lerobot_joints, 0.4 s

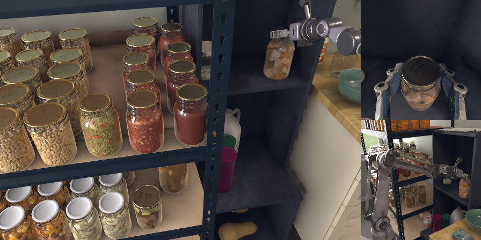R joints 28 14 115 -4 26 4, 572 -313 401, 78 -45 -44, -50 -87 -1, 67. Camera 76 640 830, 58 -53 -62, -68 -73 -2
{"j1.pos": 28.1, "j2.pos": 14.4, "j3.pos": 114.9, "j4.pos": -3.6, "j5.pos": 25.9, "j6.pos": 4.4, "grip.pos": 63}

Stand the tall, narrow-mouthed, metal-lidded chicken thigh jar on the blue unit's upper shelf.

{"j1.pos": 28.1, "j2.pos": 14.4, "j3.pos": 114.9, "j4.pos": -3.6, "j5.pos": 25.9, "j6.pos": 4.4, "grip.pos": 76}
